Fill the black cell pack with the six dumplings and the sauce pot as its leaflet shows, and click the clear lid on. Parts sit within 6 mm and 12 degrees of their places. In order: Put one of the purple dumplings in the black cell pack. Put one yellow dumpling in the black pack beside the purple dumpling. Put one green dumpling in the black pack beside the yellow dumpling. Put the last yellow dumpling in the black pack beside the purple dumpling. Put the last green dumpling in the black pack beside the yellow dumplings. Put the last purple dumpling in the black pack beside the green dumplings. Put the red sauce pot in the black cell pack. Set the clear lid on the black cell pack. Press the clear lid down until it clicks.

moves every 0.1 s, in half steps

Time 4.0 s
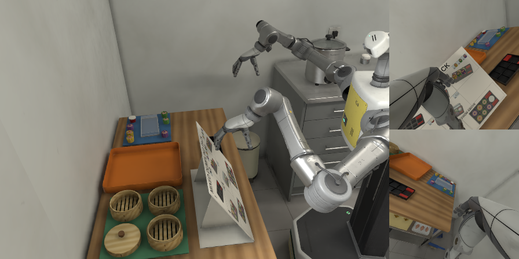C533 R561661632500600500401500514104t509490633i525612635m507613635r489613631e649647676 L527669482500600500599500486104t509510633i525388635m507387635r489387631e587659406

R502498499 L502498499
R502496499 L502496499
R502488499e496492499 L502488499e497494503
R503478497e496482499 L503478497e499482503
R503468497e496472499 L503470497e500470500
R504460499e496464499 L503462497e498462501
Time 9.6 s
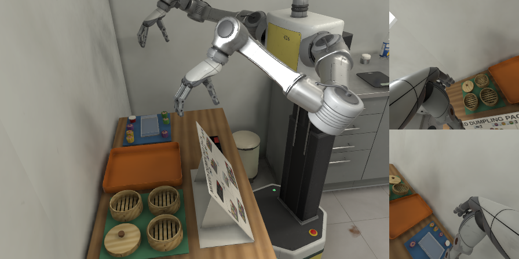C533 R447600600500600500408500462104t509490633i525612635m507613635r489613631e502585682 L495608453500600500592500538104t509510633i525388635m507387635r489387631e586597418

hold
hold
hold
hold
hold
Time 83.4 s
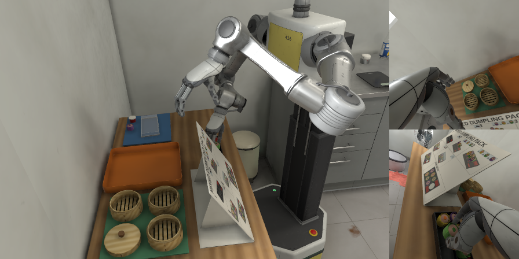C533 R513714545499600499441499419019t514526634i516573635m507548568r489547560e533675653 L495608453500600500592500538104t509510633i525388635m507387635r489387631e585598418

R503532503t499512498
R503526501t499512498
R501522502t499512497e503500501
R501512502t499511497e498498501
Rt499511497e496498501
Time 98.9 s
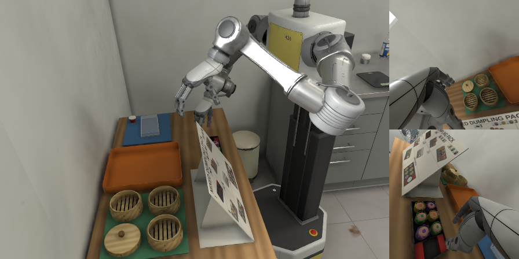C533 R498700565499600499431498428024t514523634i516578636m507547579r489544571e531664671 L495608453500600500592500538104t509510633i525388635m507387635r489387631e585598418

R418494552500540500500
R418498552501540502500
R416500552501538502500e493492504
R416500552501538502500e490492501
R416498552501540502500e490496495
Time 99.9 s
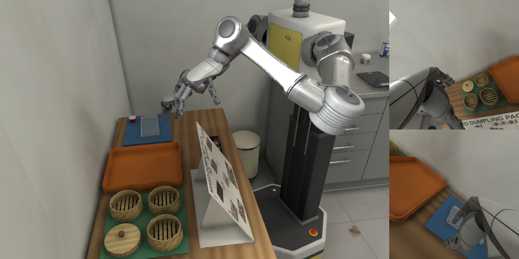C533 R453699593499600499400499490024t514523634i516578636m507547580r489544571e526661670 L495608453500600500592500538104t509510633i525388635m507387635r489387631e585598418

R418500552501538502500
R418500552501538502500e467496471
R418500552503540501500e464494467
R418498552503540501500e461494462
R417498550501538502500e459492458
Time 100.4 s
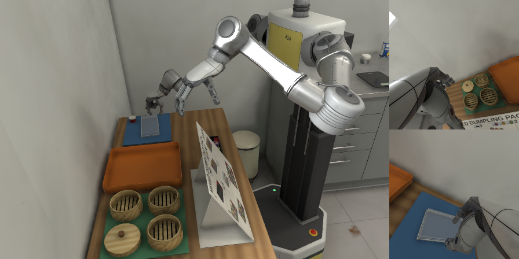C533 R431699606499600500403499525024t514523634i516579636m507547580r489544571e519660663 L495608453500600500592500538104t509510633i525388635m507387635r489387631e585598418

R417500550501538502500e456490455
R418500552503540501500e452486450
R418500552503540501500e451482446
R418504552503538503500e449478441
R419510549501538504500e448474435
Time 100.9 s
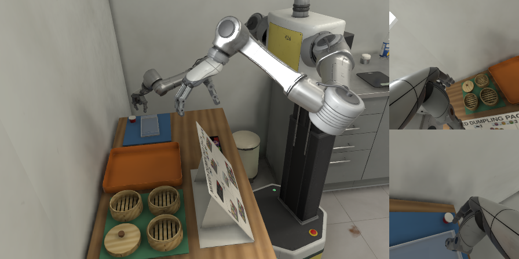C533 R409700620500600500418499557024t514523634i516579636m507547580r489544571e507656652 L495608453500600500592500538104t509510633i525388635m507387635r489387631e585597418

R421522548501532502500e446470431
R429532546503524501500e450468430
R455536529503514503500
R480532515501506504500
R497522505
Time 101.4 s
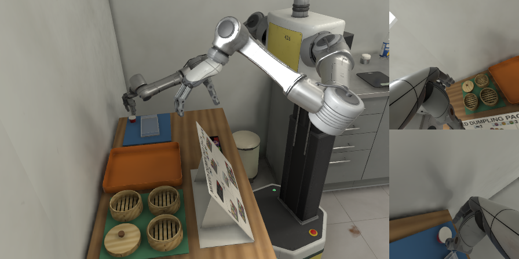C533 R393708629500600500430500572024t514523634i516579636m507547580r489544571e497650638 L495608453500600500592500538104t509510633i525388635m507387635r489387631e585597418

R503508501
R503502501
hold
hold
hold
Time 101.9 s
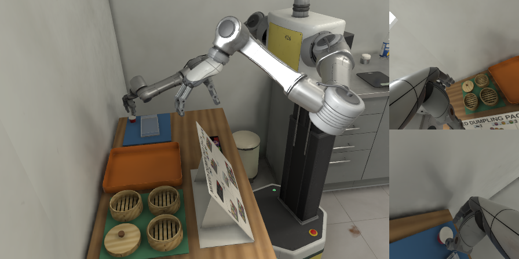C533 R393709629499600501430499572024t514523634i516579636m507547580r489544571e497650638 L495608453500600500592500538104t509510633i525388635m507387635r489387631e585597418

hold
hold
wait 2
R504496499
hold
hold
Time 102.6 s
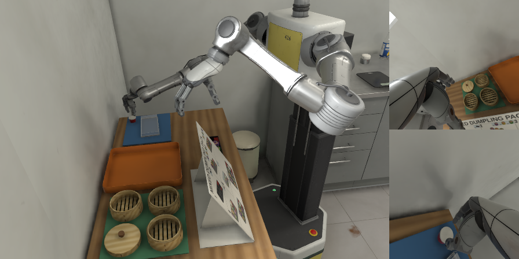C533 R393709629499600501430499572024t514523634i516579636m507547580r489544571e497650638 L495608453500600500592500538104t509510633i525388635m507387635r489387631e585597418

hold
R503512503t500497500i500503500
R504526505502500499500t499494500i500507500
R503532503i500506500
R502530499
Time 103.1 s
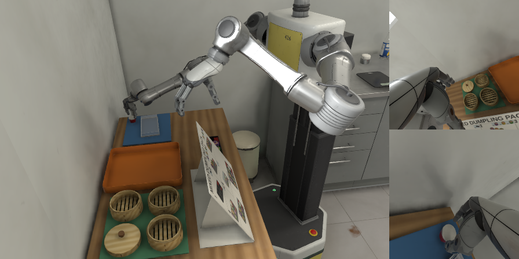C533 R393715630499600502430498572032t513517634i516585636m506547580r489544571e497651635 L495608453500600500592500538104t509510633i525388635m507387635r489387631e585597418

R504522501
R504514501
R504508501
hold
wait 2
Rt501506500i500496500
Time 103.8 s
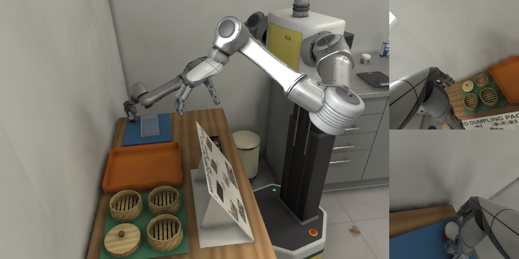C533 R393718630499600502430498572033t513517634i516585636m506547580r489544571e497652633 L495608453500600500592500538104t509510633i525388635m507387635r489387631e585597418

Rt501507500i500495500
Rt501506500i500495500
Rt501504500i500495500
Rt501504500i500495500
Rt500499500i500499500
Rt500504499i500495499r500500499
